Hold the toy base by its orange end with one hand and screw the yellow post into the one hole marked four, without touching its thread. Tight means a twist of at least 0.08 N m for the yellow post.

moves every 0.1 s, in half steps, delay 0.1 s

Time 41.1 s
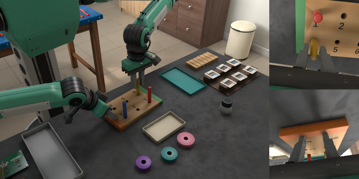C538 R477664419543582539432500574036e364612372 L502653449500600501427501431023e537584533

L500500503500396500500e500498500
R500510503 L501498502500394500500
L500498500500394500500
L498500501502396499500e498498494
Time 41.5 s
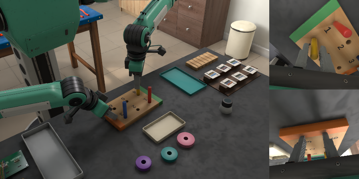C538 R477664419543582539432500574036e364613372 L502653449500600500508500400023e537584534

L498500501502396499500
L500498500499394498500
L501498502499394498500e500498500
L500498503500396500500
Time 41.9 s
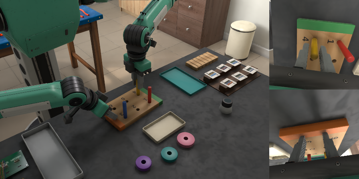C538 R477664419543582539432500574036e364612372 L502653449500600500577500436023e537583533

L498498501500396500500e499494498
L500500500500394500500
L500498500500394500500
L498500501500396500500e499500496
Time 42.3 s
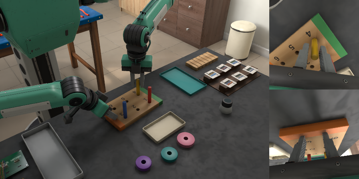C538 R477664419543582539432500574036e364613372 L502653449500600500600500499023e537583533

L500500503500396500500
L500500503500394500500e500494500
R497512502 L501500502500394500500
L500498500500396500500
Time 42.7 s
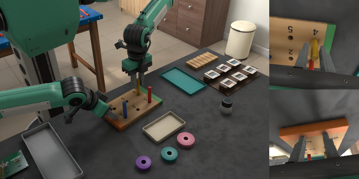C538 R477664419543582539432500573036e364612372 L502653449500600500563500577023e537582533

L498498501500396500500e500498500
L498498501500426500500
L500498500499470498500
R500510503 L500500500499494498500
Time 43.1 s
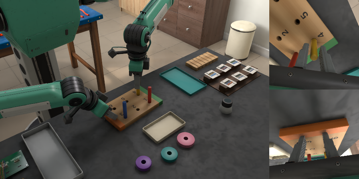C538 R477664419543582539432501574036e364613372 L502653449500600500506500600023e537581533

hold
L498498501500500500477
hold
hold
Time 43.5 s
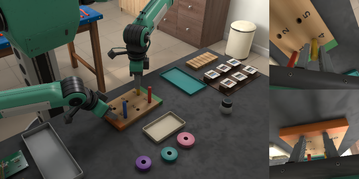C538 R477664419543582539432500574036e364613372 L502653449500600500505500600013e537581533

L500498500
L500498500500502500500
L500498500500530500500
L500498500500570500500
L500498500501594502500e499504496
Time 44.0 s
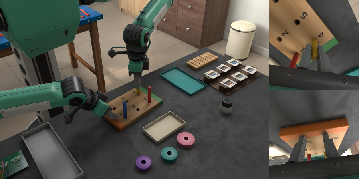C538 R477664419543582539432500574036e364613372 L502653449500600500530500595013e537582533

L500500500501602502500
R497510502 L498500501500602500500e500500500
L498500501500602500500
R497512502 L497500500501602502500
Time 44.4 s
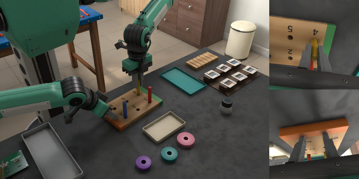C538 R477664419543582539432500574036e364613372 L502653449500600500588500548013e537582534

L497500500501602502500e500506497
R497510502 L497500500500600500500
L496500501500600500500e498500494
R497512502 L496500501501602502500
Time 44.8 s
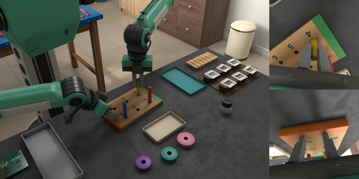C538 R477664419543582539432501574036e364612372 L502653449500600500599500484013e537583534

L496500501501602502500
L496500501501602502500e499506496
R497510502 L496500501501602502500
L496500501501600502500
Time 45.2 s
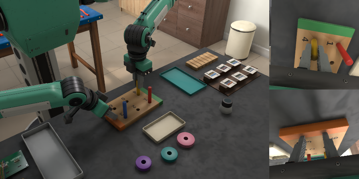C538 R477664419543582539432501574036e364612372 L502654449500600500552500415013e537584534

L496500501500600500500e498504494
L496500501500602500500
L496500501501602502500e498500494
L496500501501600502500
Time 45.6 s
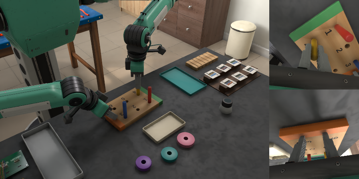C538 R477664419543582539432500574036e364613372 L502654449500600500479500402013e537584533

L496500501500600500500
L497500502500592500500
L497500502501580502500e498500494
L497500502500566500500
